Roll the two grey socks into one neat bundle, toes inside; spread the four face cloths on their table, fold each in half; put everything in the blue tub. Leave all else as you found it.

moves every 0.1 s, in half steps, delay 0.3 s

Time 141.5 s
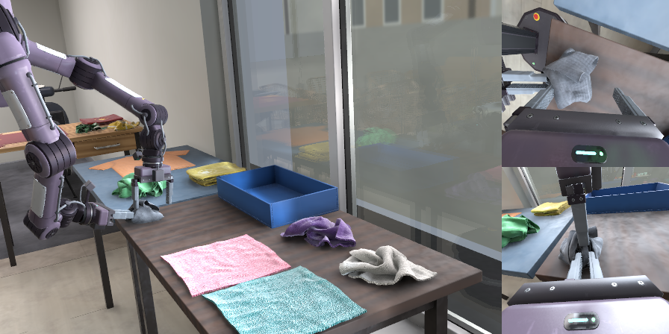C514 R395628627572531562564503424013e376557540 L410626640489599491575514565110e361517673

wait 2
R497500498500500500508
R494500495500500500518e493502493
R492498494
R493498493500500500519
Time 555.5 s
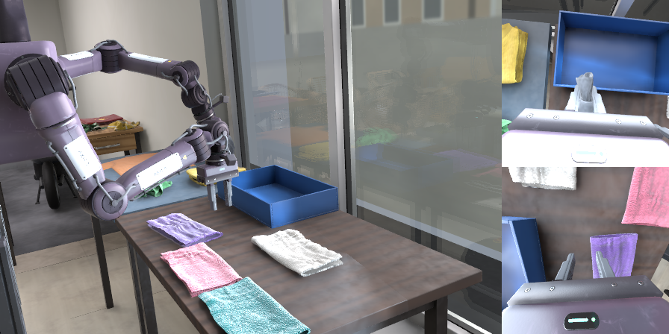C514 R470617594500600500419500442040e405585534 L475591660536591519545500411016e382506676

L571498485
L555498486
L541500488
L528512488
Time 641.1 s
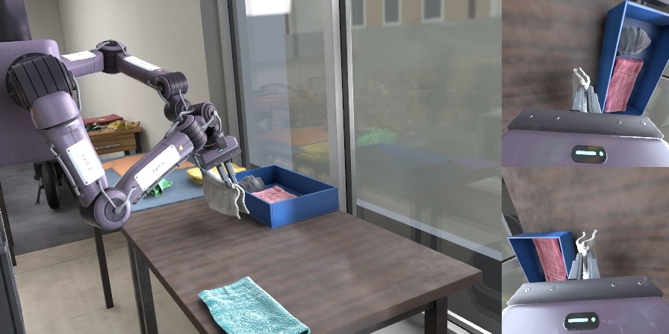C514 R479600590528595513415531457008e410586519 L457600633528595513585469543005e387506665

hold
hold
hold
hold
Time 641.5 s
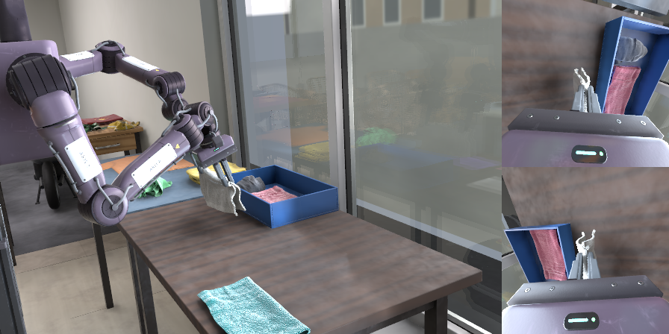C514 R477600595528595513415531457008e407586526 L455600638528595514585469543005e384506671

hold
hold
hold
hold
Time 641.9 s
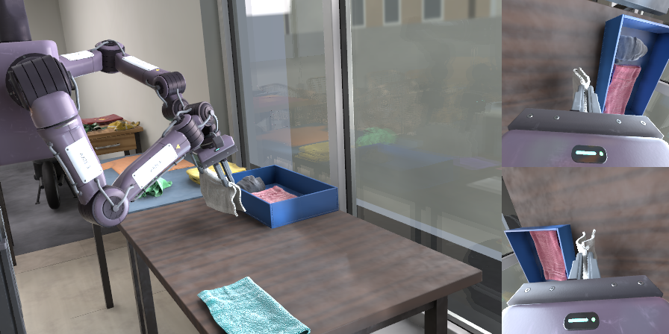C514 R477600594528595514415531457008e407586526 L455600637528595514585469543005e384506671

hold
hold
hold
hold
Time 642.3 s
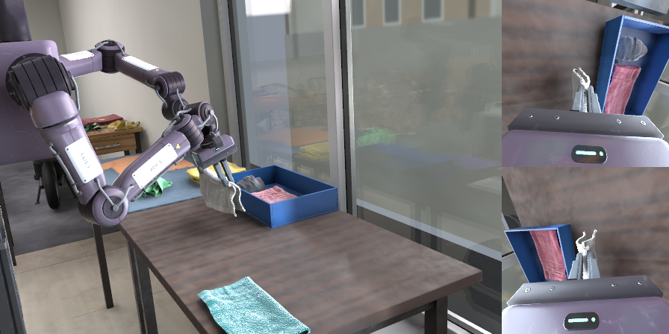C514 R477600594528595514415531457008e407586526 L455600637528595514585469543005e383506672

hold
hold
hold
hold
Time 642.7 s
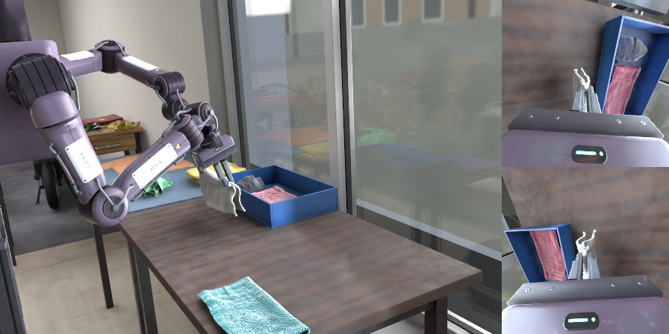C514 R477600594528595514415531457008e407586526 L455600638528595514585469543005e383506672

hold
hold
R506500502501500498500 L506500502
R513504507 L513504507501500498500
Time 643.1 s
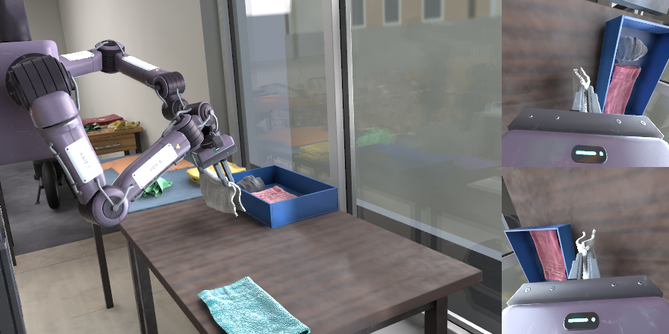C514 R477600594528595514415531457008e407586526 L455600638528595514585469543005e383506672

R520508510501500498500 L519508509
R526510512502500497500 L526510512502500497500
R535516516502500497500 L534514517
R545520520502500497500 L544520522
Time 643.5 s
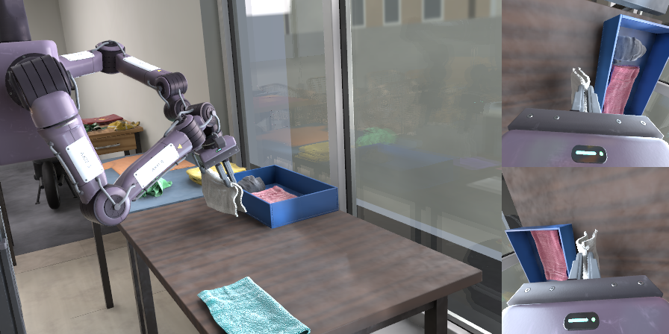C514 R479601596528595514415531457008e408586526 L457601639528595514585469543005e384506671

R551522525 L551524525502500497500
R553524526502500497500 L553524526
R548522522 L547522524501500496500
R543520519504500495500 L542518521502500494500e526514477
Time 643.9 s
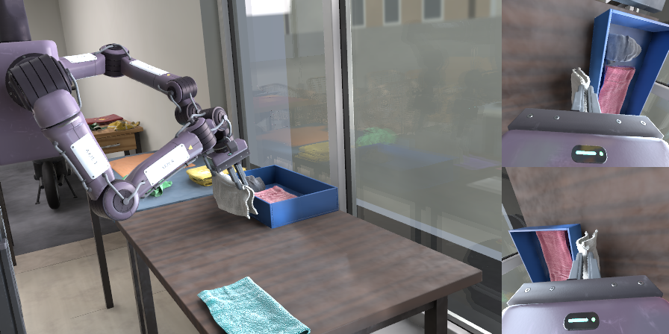C514 R488605600530594515416533458008e413584528 L466605643529594515584467542005e387509669

R540516519503500492500 L539516518
R539514518502500494500 L540514519502500494500
R540512519505500494500 L540514519503500492500
R541512522506500492500 L542512521504500491500
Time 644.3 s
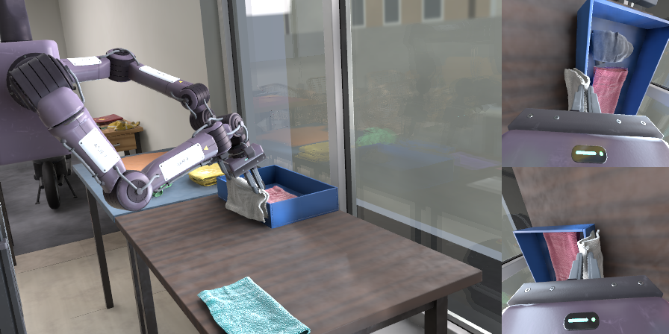C514 R499611606532593516416536458008e420580531 L477610649532593516584464542005e392513664

R542512521504500491500 L542510521504500491500
R542510521504500491500 L539512521506500492500
R542512521505500489500 L542512521505500489500
R542514521507500487500 L544514522507500487500
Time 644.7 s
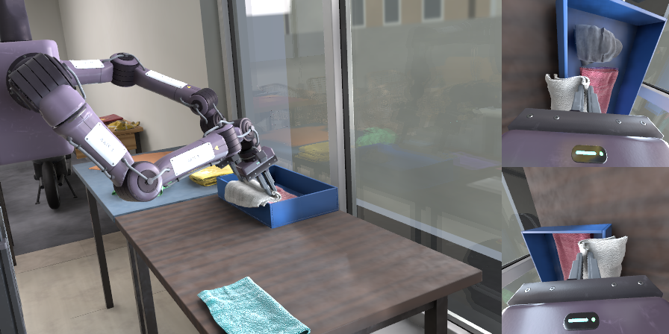C514 R508614610536591519418541459008e426576533 L487614653537591518582459541005e396516660

R543516519507500487500 L542516521507500487500
R540516519507500487500 L539518518507500487500
R533516516505500489500 L534518517505500489500
R528516513504500491500 L528516516504500491500
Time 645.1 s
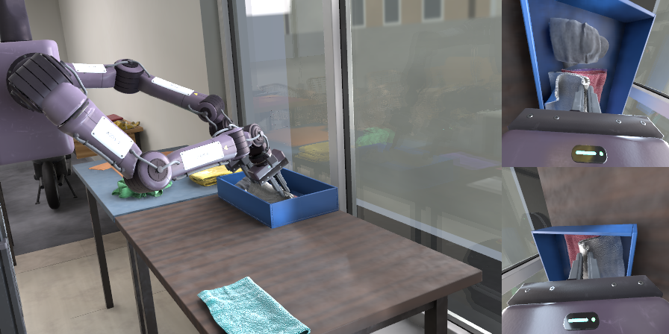C514 R518618615543587522422549461008e432571536 L497617659543587522578451539005e399521655

R523516512503498492500 L522516511503500492500
R520514510503500492500 L516514509502500494500
R513510507505500494500 L513510507502498494500
R508508503504500495500 L508508506504500495500
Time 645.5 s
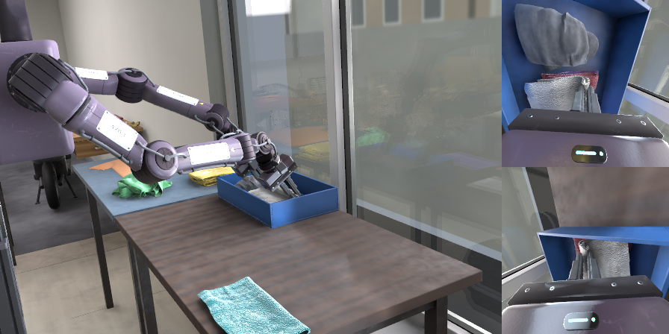C514 R525621619549584524425555463008e436567539 L504621662549584525575445537005e402528648

R504508501501500496500 L503506502504500495500
R503504500502500494500 L499504502
R500500500 L497500500502500497500
hold
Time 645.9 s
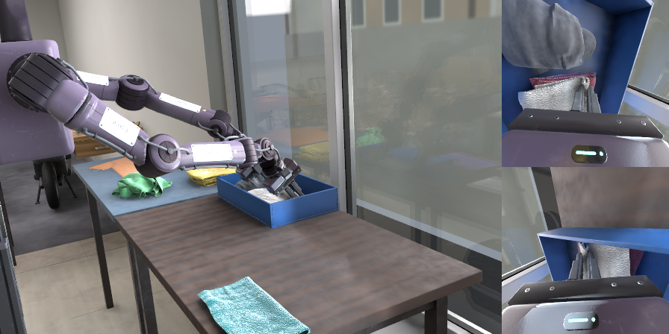C514 R530625621552581526428559464008e438564542 L508625664552581526572441536005e404533643

hold
hold
hold
L494498498
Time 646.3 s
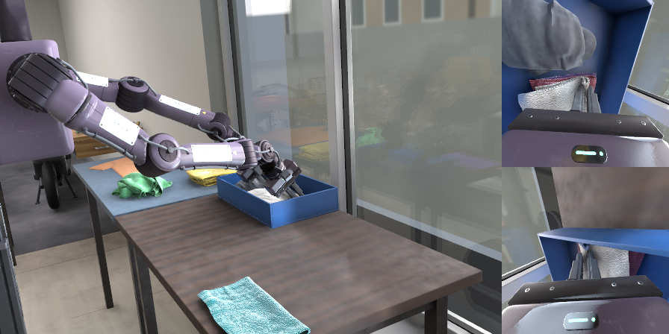C514 R530626621554580527429560464008e438563542 L509626664554580527571440536005e404535642

L491496499
hold
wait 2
R500496500501500498505 L497496500501500498510
R503494500502500497511 L499494502501500496514
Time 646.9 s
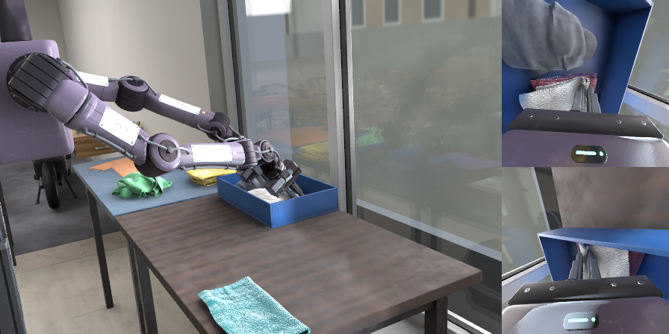C514 R530626621554580527429560464008e438563542 L508626664554580527571440536005e403534643

R503492500502500497500 L502492501501500496500
R503492500502500497512 L502490501502500497523
R502492501502500494500 L500492500504500495500
R503492500 L499492502
R500494500501500498500
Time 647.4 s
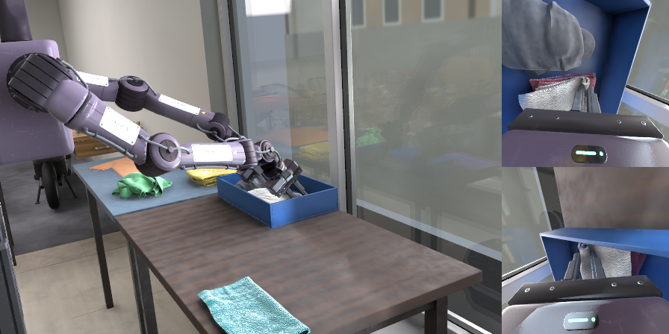C514 R531625622555579528430562465019e438563542 L509625665555579528570438535005e403534643

hold
L497498498501500498500
hold
hold
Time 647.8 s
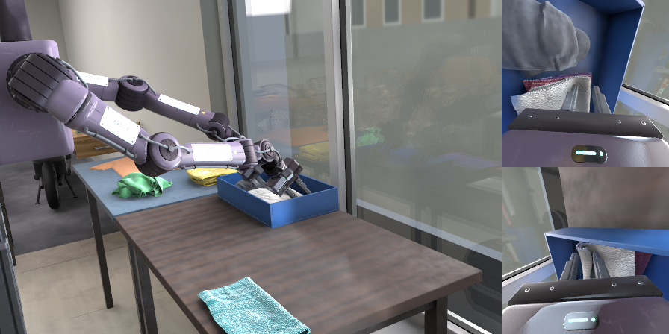C514 R532624622557577529431564466028e438563543 L510624665557577529569436534027e403534644

hold
hold
hold
R495496496
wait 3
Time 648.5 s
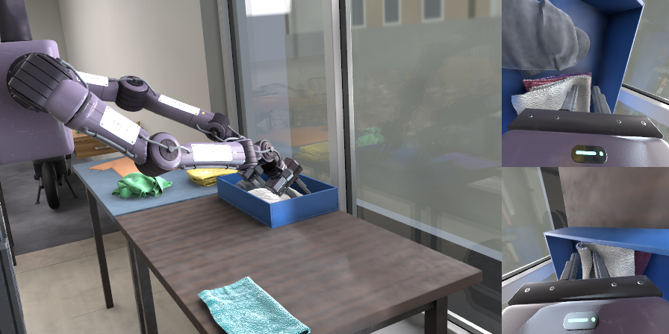C514 R532624622557577529431564466028e438563543 L510624665557576529568436534027e403534644

R503496500502500497500 L499496502
R508494503 L502494504
R509492504501500496500 L503492502
R509490504502500494500 L503492502
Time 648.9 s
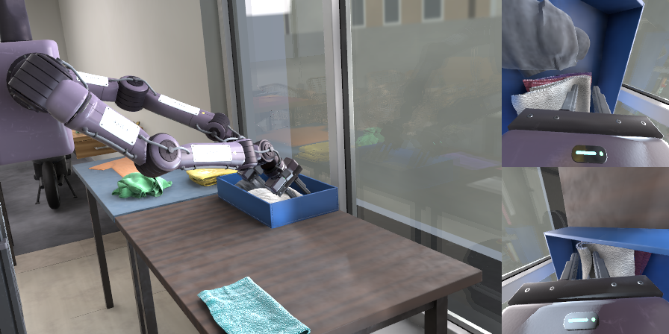C514 R532624622557577529431564466028e438563542 L510624665557576529568436534027e403534644

R508492503504500495500 L505494504
R509488504504500495500 L504494505
R509488504502500494500 L498496506e510530445
R508490503503500492500 L500490503e503528448
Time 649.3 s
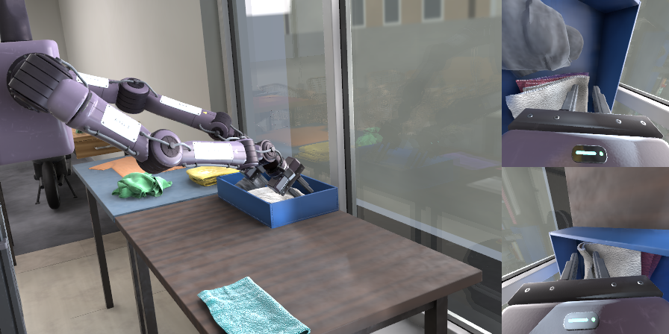C514 R535623624560574530434567467028e439561544 L513623667557577529569436534028e404536640

R510490503 L501482498e502518467
R510490503504500495500 L500476497
R508486503504500495500 L494482501
R502488501501500496500 L490486503e502486514
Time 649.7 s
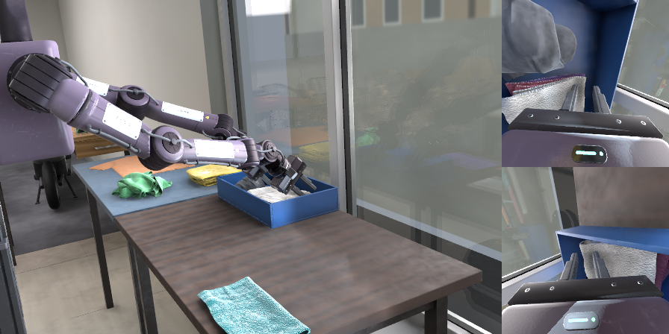C514 R537622625563571532437570468028e439560545 L515623668557577529569436534028e406541630

R499482502500500500500 L490482503e503478520
R495478496 L489476502e502476521
R492468494498500503500 L485472497e501466540
R487468491498500503500 L485466494e496462546
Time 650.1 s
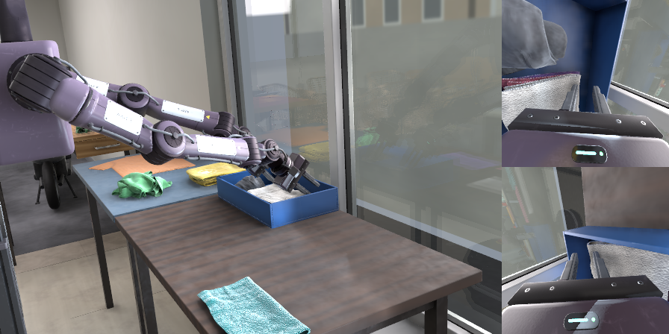C514 R540620626565568533439573469028e440557548 L516620668557577529569436534028e406540629

R490476493499500502500 L486474495
L489490495
hold
hold
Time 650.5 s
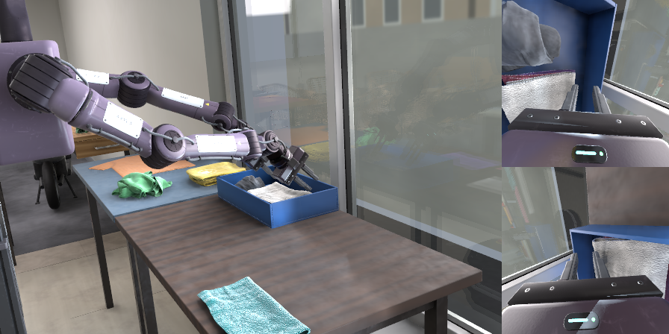C514 R539614626563570532437571468028e441559545 L516614668558576529568435534028e406531639

R497496498
hold
L491496499
R496496499
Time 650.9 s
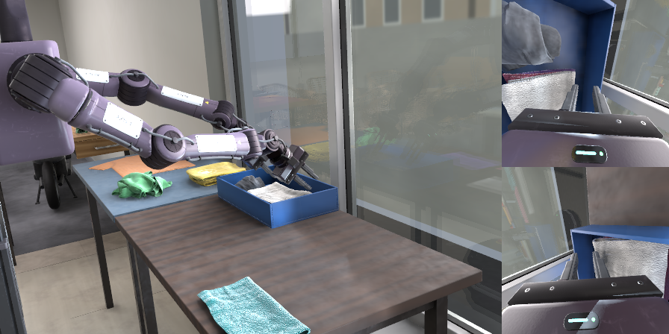C514 R540614626563571532437571468028e441559544 L515614668557576529568436534028e406529640

L491496499
hold
R495496496
hold
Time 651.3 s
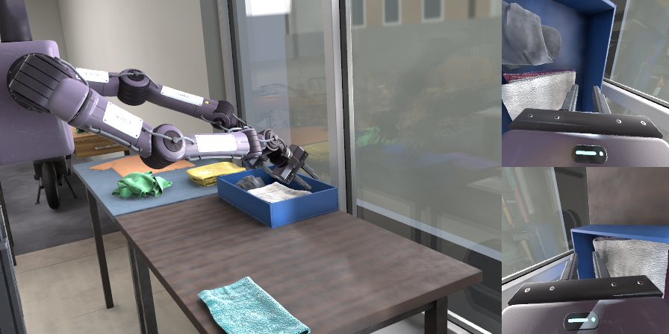C514 R539613626563571532437571468028e441559545 L515614668557576529568436534028e406529640

R487486493499500504503 L486486495499500502503
R472466484495500511500 L474464488495500506500e493472530
R459452478492500514505 L465448484496500509505
R456452475491500516500 L460450481496500509500
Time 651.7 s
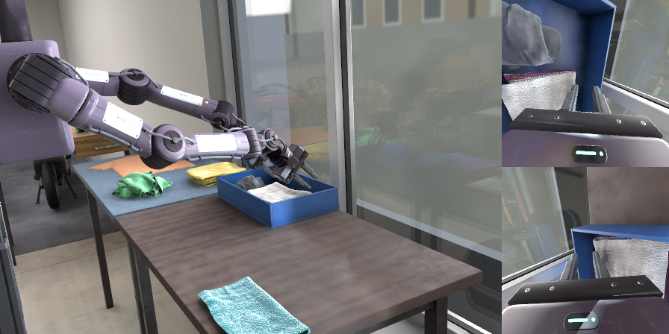C514 R539613626563571532437570468028e441559545 L515614668557577529569436534028e406529641

R454460474493500517503 L460460481496500509503
R452472475493500517500 L459470482496500509500
R450486474491500516500 L455484477495500511500
R447494471492500514500 L450494474493500513500
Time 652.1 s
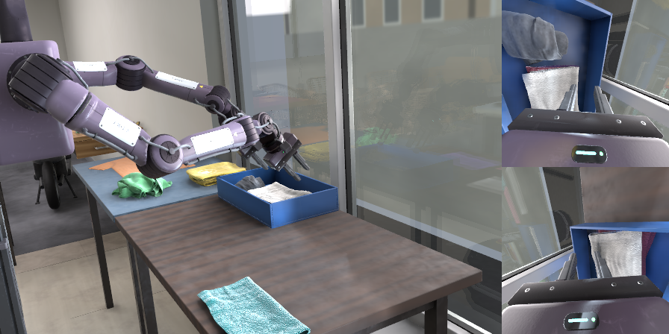C514 R531604622555579528429561465036e439563540 L508604664553581526572441536036e402519651

R441500465493500513500 L445500467493500513500
R439504458493500513500 L441502462493500513500
R438506453492500514500 L437504457493500513500
R435506450492500514500 L435506453493500513500e496494509
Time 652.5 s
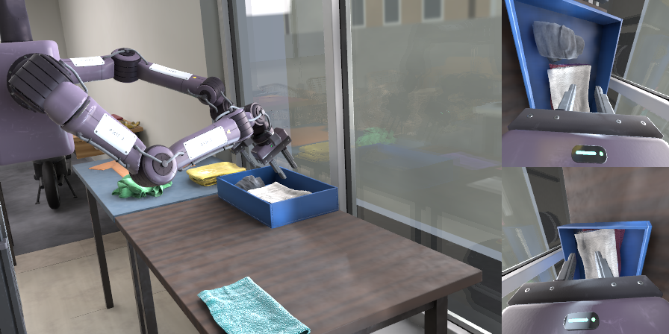C514 R520601616545586523423551461036e435568537 L498601659545586523577449538036e398513657

R433508449493500513500 L433508449494500515500e494492505
R433510446495500514500 L433510446494500515500e494498505
R432512443495500514500 L430510444493500513500e495500506
R431512442493500513500 L430512444493500513500e496502505
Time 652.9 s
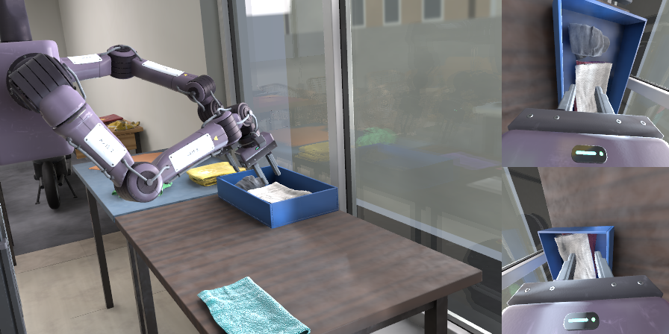C514 R508602607538591519419542459036e427576533 L486602651538590519581457541036e395510661

R431514442492500514500 L430512444493500513500e498504503
R434514445492500514500e452518485 L431512445493500513500
R436516446492500514500 L433514446493500513500
R437516447493500513500 L436516446492500514500
